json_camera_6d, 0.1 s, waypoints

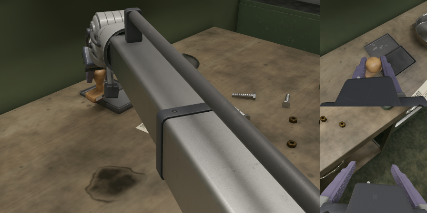R 480 60 740, -4 42 91, 100 -2 5, 80. L -138 -67 890, -24 26 94, 94 -16 29, 30. Camera 475, 1 -86 -50
{"right": {"position": [0.480, 0.060, 0.740], "rotation": [-0.041, -0.906, 0.420, 0.998, -0.022, 0.051], "gripper": 0.080}, "left": {"position": [-0.138, -0.067, 0.890], "rotation": [-0.229, -0.952, 0.202, 0.942, -0.164, 0.291], "gripper": 0.030}}

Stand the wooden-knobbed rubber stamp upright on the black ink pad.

{"right": {"position": [0.479, 0.060, 0.741], "rotation": [-0.039, -0.906, 0.422, 0.998, -0.018, 0.053], "gripper": 0.080}, "left": {"position": [-0.098, -0.079, 0.920], "rotation": [-0.227, -0.950, 0.213, 0.943, -0.160, 0.293], "gripper": 0.001}}
